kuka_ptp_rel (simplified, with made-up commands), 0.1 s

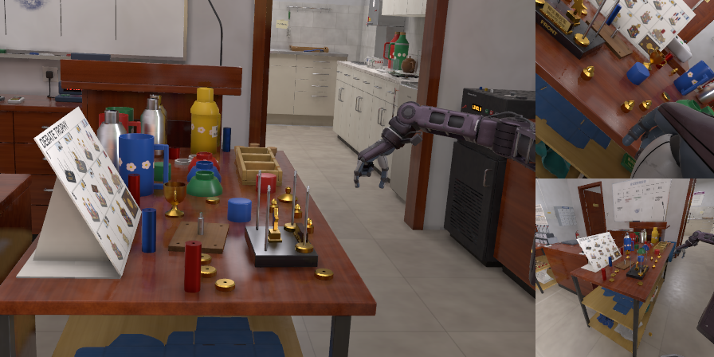R joints 95 66 -92 59 115 -65 -44, 553 -431 855, 0 0 -100, 84 54 0, 33, tips 12 8 104, 12 70 105, 6 37 62, -8 34 56, -18 33 50. Torso joints 494. Base. Camera 65 1130 1245, 43 -87 -23, -89 -46 5

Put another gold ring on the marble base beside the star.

PTP_REL {A1 0.18, A2 0.06, A3 -0.36, A4 0.07, A5 0.18, A6 0.12, A7 -0.06}
GRIP(33.5)
SET_torso({t1 -9.5})
